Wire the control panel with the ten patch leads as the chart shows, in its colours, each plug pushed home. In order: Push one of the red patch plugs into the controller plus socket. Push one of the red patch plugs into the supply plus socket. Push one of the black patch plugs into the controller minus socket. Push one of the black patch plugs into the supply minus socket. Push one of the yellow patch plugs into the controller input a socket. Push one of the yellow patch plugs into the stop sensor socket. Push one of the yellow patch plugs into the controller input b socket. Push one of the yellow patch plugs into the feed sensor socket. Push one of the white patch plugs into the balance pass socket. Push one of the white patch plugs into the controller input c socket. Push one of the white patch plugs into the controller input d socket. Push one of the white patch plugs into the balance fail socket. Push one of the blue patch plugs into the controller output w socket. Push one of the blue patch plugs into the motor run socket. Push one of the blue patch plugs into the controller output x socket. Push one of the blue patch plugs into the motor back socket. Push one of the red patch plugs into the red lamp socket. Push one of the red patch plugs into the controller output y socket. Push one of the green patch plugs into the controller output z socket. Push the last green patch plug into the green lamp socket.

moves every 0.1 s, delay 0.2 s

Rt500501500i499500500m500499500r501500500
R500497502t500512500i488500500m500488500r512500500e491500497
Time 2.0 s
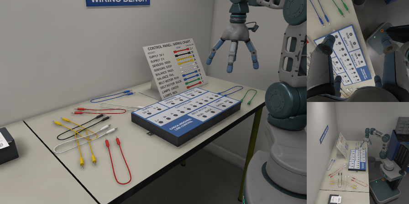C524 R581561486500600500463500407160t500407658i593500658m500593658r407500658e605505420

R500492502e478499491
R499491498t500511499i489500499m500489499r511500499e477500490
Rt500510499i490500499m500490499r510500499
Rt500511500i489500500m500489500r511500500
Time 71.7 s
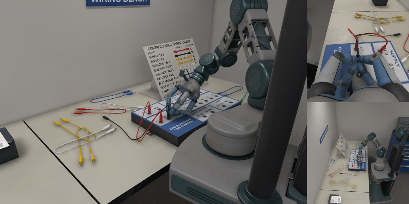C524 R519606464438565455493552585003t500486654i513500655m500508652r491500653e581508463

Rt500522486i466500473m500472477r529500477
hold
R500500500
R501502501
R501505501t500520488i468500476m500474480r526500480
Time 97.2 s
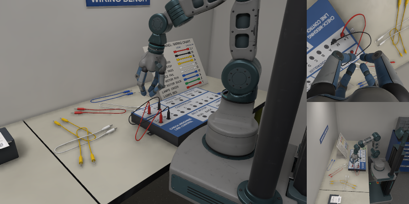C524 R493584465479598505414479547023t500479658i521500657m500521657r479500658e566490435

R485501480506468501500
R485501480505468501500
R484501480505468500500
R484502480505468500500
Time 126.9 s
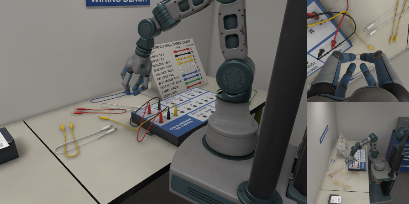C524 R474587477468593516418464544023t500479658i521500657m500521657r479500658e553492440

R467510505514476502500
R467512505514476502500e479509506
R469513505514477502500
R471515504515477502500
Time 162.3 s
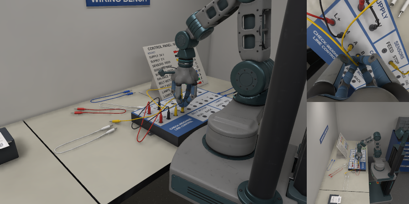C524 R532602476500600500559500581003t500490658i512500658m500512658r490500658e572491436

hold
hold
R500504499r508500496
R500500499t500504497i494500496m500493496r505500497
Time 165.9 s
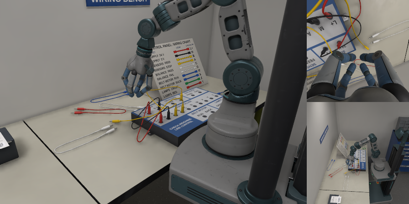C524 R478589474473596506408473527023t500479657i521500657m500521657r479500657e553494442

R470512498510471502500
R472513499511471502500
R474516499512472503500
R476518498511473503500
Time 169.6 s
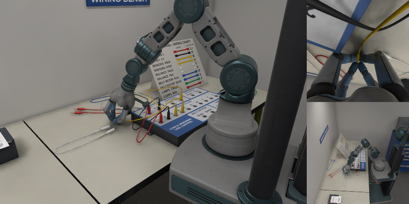C524 R458619473459591510421470446009t500483655i517500655m500510652r490500652e531506449

R498485500
R499483500
R499481501
R500485500
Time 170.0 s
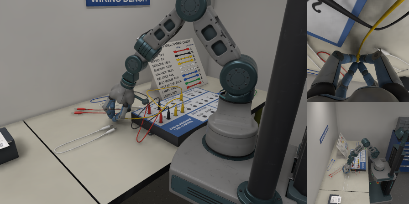C524 R458614473459591510421470446009t500483655i517500655m500510652r490500652e533504448

hold
hold
hold
hold
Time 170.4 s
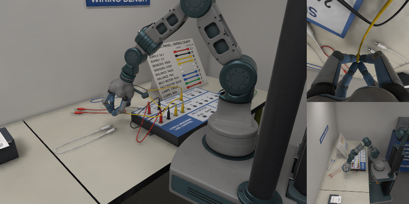C524 R458609473459591510421470446009t500483655i517500655m500510652r490500652e535502447

R492501501502503504500
R484502502503506508500
R481504501503507509500t500509495i485499492m500491495r509500495
R481506501502507508500
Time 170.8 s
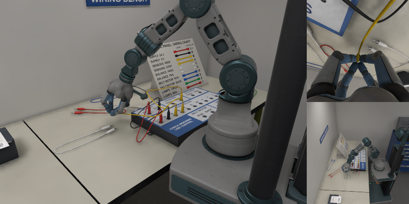C524 R454609473455588513421467449009t500483655i517500655m500510652r490500652e534503447

R483508503501504505500t500512494i481499489m500488492r513500492
R485510505501501502500t500511494i482499490m500489493r511500493
R486510505t500508496i487499493m500494496r506500496
R487509505i487499493
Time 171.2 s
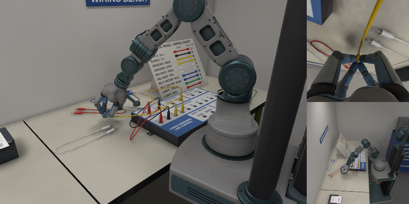C524 R447613475449584518420462453008t500483655i517500655m500510651r491500652e528506447

R490508503i487499493
R494506502
R497504501
R499503500
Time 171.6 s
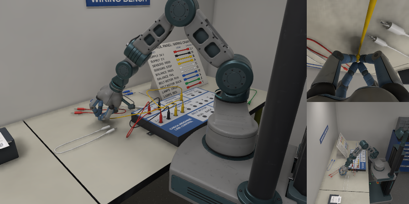C524 R442616476449584518420462453008t500483655i517500655m500510652r490500652e523509448

R500502500
hold
hold
Rt500504498i493500497m500497498r503500498
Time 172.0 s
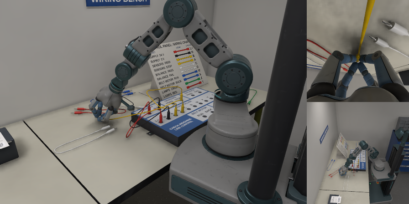C524 R442617476449584518420462453008t500483655i517500655m500510651r490500652e522510449

Rt500499500i501500500m500500501r500500501
Rt500498500i502500500m500502500r498500500
Rt500496500i504500500m500504500r496500500
hold
Rt500497500i504500500m500506501r494500501
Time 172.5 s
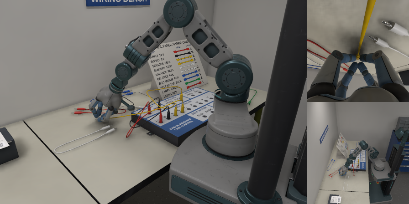C524 R442617476449584518420462453014t500480655i519500655m500513652r488500652e522510449

Rt500496501i505500501m500509503r491500503
Rt500496502i505500502m500510504r490500504
R500499500t500495502i505500502m500510504r490500504
Rm500507503r492500503
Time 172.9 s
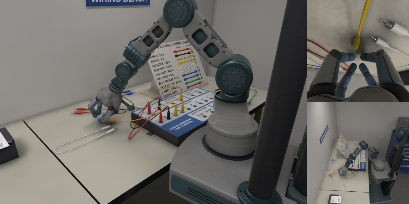C524 R442617476449584518420462453026t500475656i524500656m500521654r479500655e522510449

R500494500t500497501i503500501m500505502
R500486500
R500477500t500504500i496500500m500496500r504500500
R500470500t500505500i495500500
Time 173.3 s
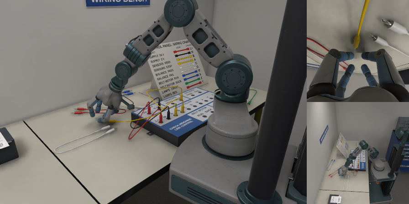C524 R442614476449584518420462453037t500472658i528500657m500528657r472500657e524508448

R500472500t500505500i495500500m500495500r505500500
R500481500500500501500t500502500i498500500m500498500r502500500
R500489500t500507497i490500496m500490496r510500496
R501492500500500501500t500502500i498500500m500498500r502500500
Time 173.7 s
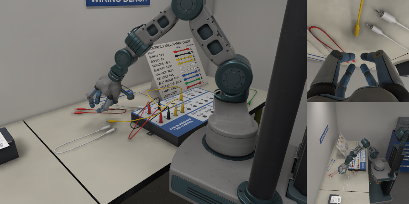C524 R442603476448584518421461453027t500477658i523500657m500523657r477500657e529503446

R501495499t500506497i491500496m500491496r509500496
Rt500510495i484500492m500485492r515500492
R500501500t500501500i498500500m500499500r502500500
Rt500502499i495500498m500496498r504500498
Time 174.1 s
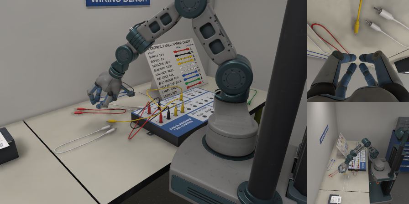C524 R442601476448583518421461453011t500484654i514500654m500514653r486500654e531502446

Rt500493504i510500505m500509505r490500505
Rr492500504
hold
R507500498500503499500
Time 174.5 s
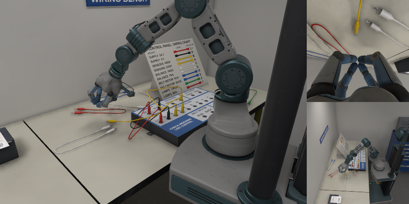C524 R442601476447583518421461453017t500481656i517500656m500517656r483500656e530502446

R518500495499507498500
R526499492499510497500
R529500492499511496500e515494488
R522501494499508496500e513497491
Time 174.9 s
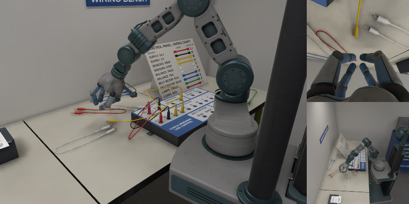C524 R449601474451585522416462461022t500479657i521500657m500520657r479500657e534500443

R511502497499504498500
hold
hold
hold
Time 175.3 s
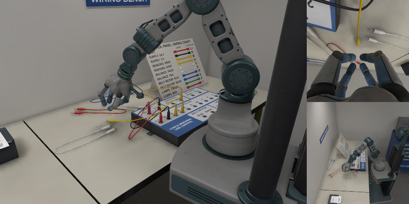C524 R455602473456586525412464468022t500479657i521500657m500520657r479500657e537500441

hold
hold
R500514499500497500500
R500528499500495500500
R500534500500494500500
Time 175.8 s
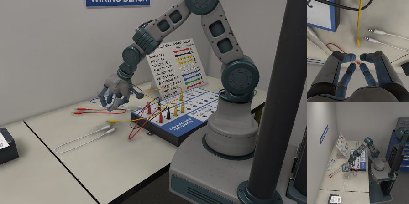C524 R455602473456586524413464467022t500479657i521500657m500520657r479500657e536500442

R500531500499494500500
R501524500
R501515500500499500500
R501507500
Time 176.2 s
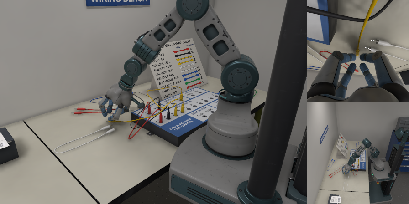C524 R455616472454587520415465460022t500479657i521500657m500520657r479500657e529505445

hold
hold
Rm500496500r505500500
hold
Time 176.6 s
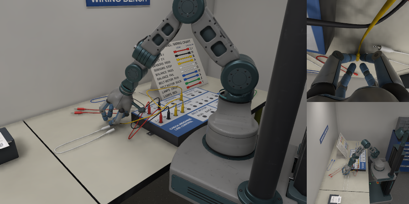C524 R455618472454586520416464460021t500480657i520500657m500520657r479500657e529506445

Rm500495500
Rt500509496i485500493m500486493r514500492
Rt500519489i470500482m500473481r527500481
Rt500526484i462500472m500466472r535500472
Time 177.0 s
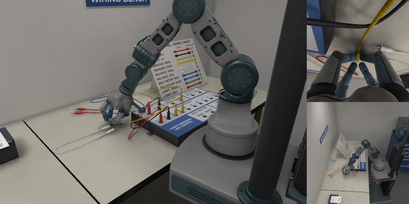C524 R455618472454586520416464460014t500481657i519500657m500514656r486500656e529506445

Rt500519489i471500481m500477483r523500483
R500500500t500513493i479500487m500486490r515500490
Rt500508496i486500492m500492495r508500495
hold
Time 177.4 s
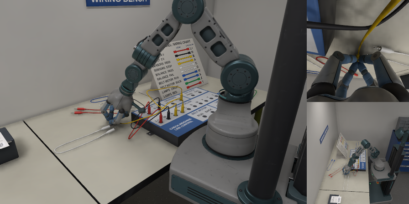C524 R455619472454587520415465460006t500484655i515500655m500509653r491500652e528506445

hold
R500499500
R500496500t500507497i487500493m500490494r510500494
R500492500
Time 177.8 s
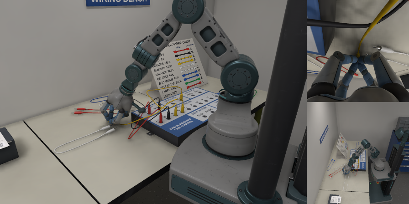C524 R455619472454587520415465460005t500485654i513500654m500510653r491500653e528506445

R500487500
R500484500
R500483500
R500487500
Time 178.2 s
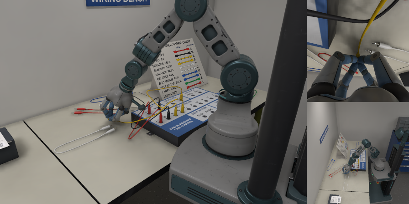C524 R455614472454586520416464460005t500486654i513500654m500510653r491500653e531504444

R500493500
hold
hold
R501487499499502501500
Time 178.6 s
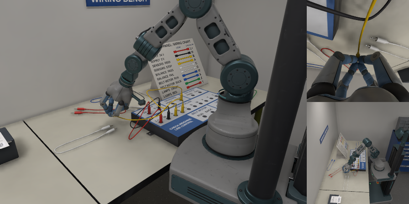C524 R455610472454587520415465460005t500486654i513500654m500510653r491500653e533502444

R502472498497505502500
R504460496494511505500
R505456495491517507500t500509496i485500491m500488493r512500493
R506456496488520508500t500511494i481500488m500484490r516500490
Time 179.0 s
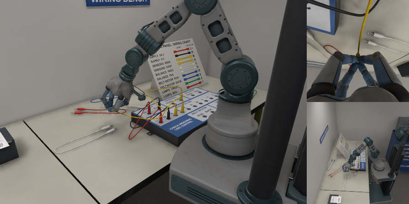C524 R456600471452586520414460469005t500486654i513500654m500510653r491500653e540498442

R507458497487521509500t500514492i477500485m500480487r519500487
R510460500487522509500t500516490i474500482m500477484r523500484
R514463502486522509500t500519488i470500478m500474480r526500480
R519468506486522510500t500521486i467500474m500471477r529500477
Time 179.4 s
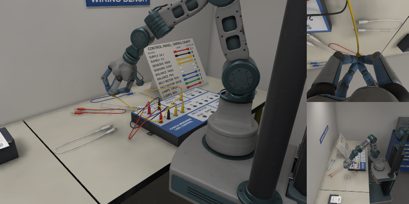C524 R459581470448583521416446505004t500486654i513500654m500509653r491500652e554493438

R523472509485522510500
R526475510484522510500
R527479512484522510500
R527481513484522510500
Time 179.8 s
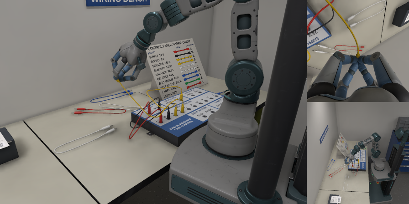C524 R469568473443579521433440543004t500486654i513500654m500509653r492500652e568491434

R528482513484521510500
R529484513483521510500
R529486514483521510500
R530490514482520510500
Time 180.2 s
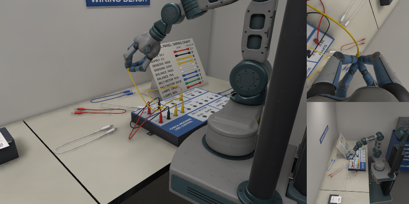C524 R481560479438575522462446575004t500486654i513500654m500509653r492500652e580490428

R531495514482520510500
R532501514482520510500
R531506514482520511500
R530513513481519511500
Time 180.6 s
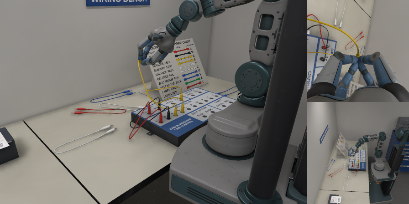C524 R494558485433571522495466594004t500486654i513500654m500509653r492500652e586490423

R529519512481519511500
R527523511481518510500
R526525510481517510500e504503514
R526528510481517510500
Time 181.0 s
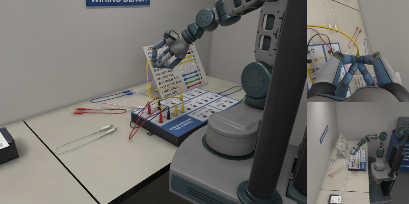C524 R507565490429566523526495596004t500486654i513500654m500509653r492500652e587490424

R527529510481517510500
R526530511481517510500
R526532511481516510500
R524537509482515510500
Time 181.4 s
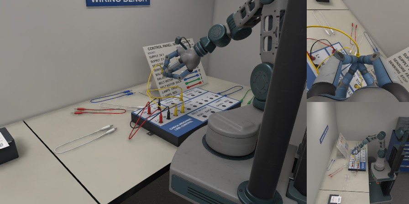C524 R518577495425562523548527584004t500486654i513500654m500509653r492500652e589493433

R520540508483513509500
R512538504488509506500t500516490i474500481m500477483r522500484
R505533501493506503500t500511494i481500488m500484490r515500490
R500524499t500508496i486500491m500489493r511500493
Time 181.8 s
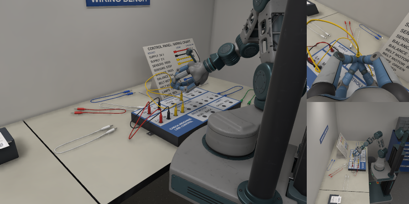C524 R526593498421557523557552564004t500486654i513500654m500509653r492500652e592500449

R499516500t500507497i487500493m500491495r509500495
R500508500
R500503500m500490494e501505498
R500501500e501503497
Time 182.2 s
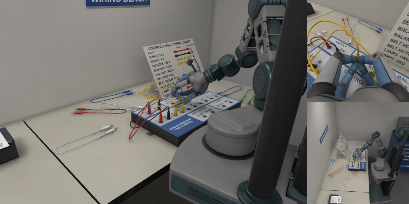C524 R526601498421557524558554561005t500486655i513500655m500510653r491500653e592505455

hold
hold
R500500500
hold
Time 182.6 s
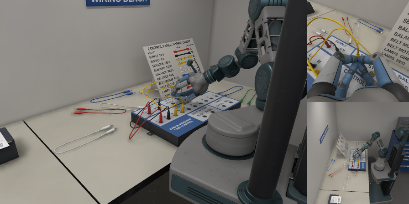C524 R526601498422557524558554561005t500486655i513500655m500510653r491500653e592505454

R500502500
R500506500
R500509500
R501509500
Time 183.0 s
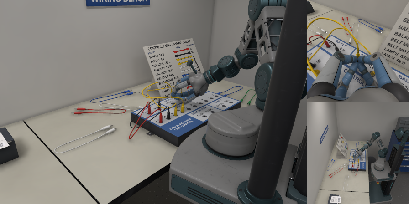C524 R526603498422557524558554561005t500486655i513500655m500510653r491500653e592506455

R500506500
R500503500
hold
hold
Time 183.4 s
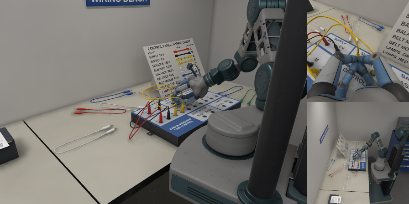C524 R526605498422557524558554561005t500486655i513500655m500510653r491500653e593508457

hold
R504501499499500499500
R507503498498500497500
R505504498497501496500
R501505499497501495500
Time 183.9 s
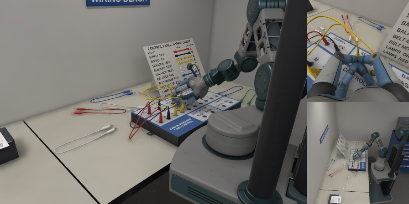C524 R527606498422558523558554561005t500486655i513500655m500510653r491500653e593507457

R500505500498500495500t500509495i484500491m500488493r512500493
R500505500498500495500t500512493i480500487m500484489r516500489
Rt500514491i476500484m500480486r519500486
Rt500517489i473500480m500477483r523500483
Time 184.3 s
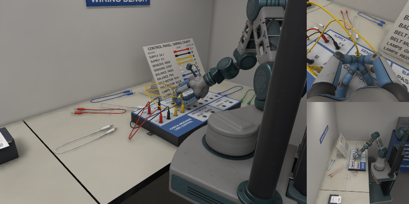C524 R528607497426564522562552559005t500486655i514500655m500510653r491500653e591505456

R500501499500500499500t500519488i469500477m500474480r526500481
Rt500521486i466500473m500471477r528500477
hold
hold
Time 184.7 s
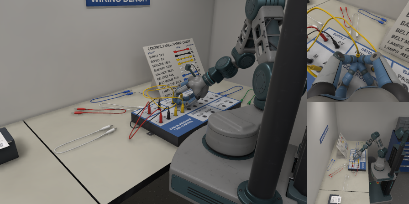C524 R528608497427565522563551558004t500486655i514500655m500509653r492500652e590505455

hold
R500500499i467500474r527500478
Rt500515491i474500482m500480486r520500486
R500499500t500501498i494500495m500499498r501500498
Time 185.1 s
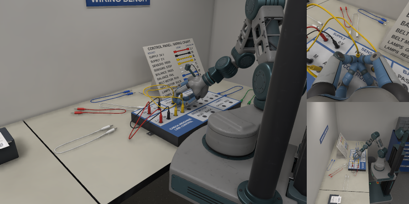C524 R528608497427565522563551558004t500486655i514500655m500509653r492500652e590505455

R500497500t500492503i508500502m500513505r487500505
R499494500499500498500t500490503i510500502m500514504r485500505
R496490500495499485500t500490504i512500504m500511504
R492488501491499471500t500496501i506500502
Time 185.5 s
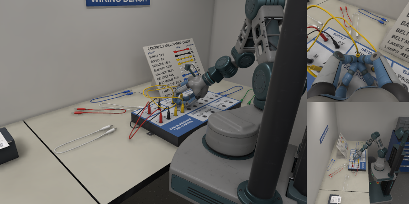C524 R528607497428566521563551558013t500482655i515500655m500515655r486500654e590504454

R488488503490500464500
R489489505490501462500t500502499i499500499r500500501
R490491505489501462500t500506498i491500497m500492497r508500497
R489493504490500464500t500505500i495500500m500496500r505500500
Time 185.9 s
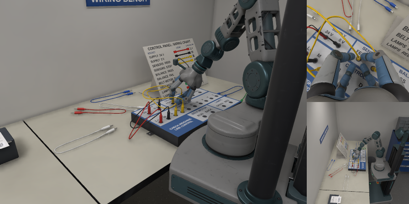C524 R526603498460591511579528554028t500476657i524500658m500523657r477500657e575494446

R491496502494500477500m500496501r505500500
Rt500503501i498500501m500498501r502500501
Rt500504501i496500501m500496501r504500501
R500500499500500499500t500505500m500495500r504500500
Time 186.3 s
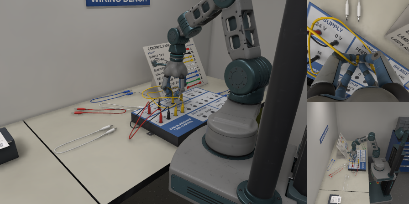C524 R523601499498600500585502552018t500481657i518500657m500518657r482500657e561495451

Rt500505500i495500500m500495500r505500500
R500500500t500506500i495500500m500495500r505500500
Rt500501500i500500499m500495500r505500500
Rm500499500r505500500
